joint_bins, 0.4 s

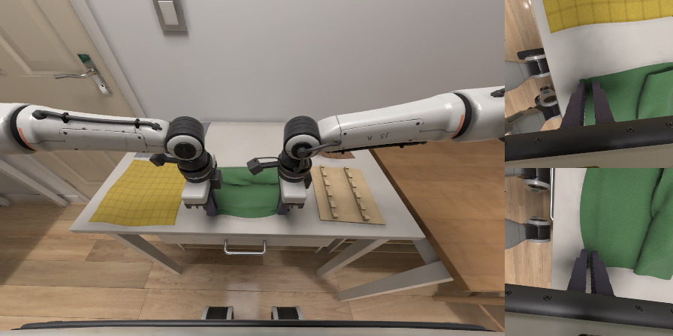R joints 100 28 -110 111 -87 73 -7, 390 -85 813, 0 1 -100, 100 -2 0, 8. L joints 96 35 -106 115 89 -77 -12, 389 118 814, 0 0 -100, 100 -2 0, 15. Torso joints 293. Base. Head 0 48. Camera 148 0 1261, 67 0 -74, 0 -100 0

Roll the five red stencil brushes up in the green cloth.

128 128 128 129 127 128 129 10 128 128 128 128 129 128 127 9 128 128 128 128 128 128
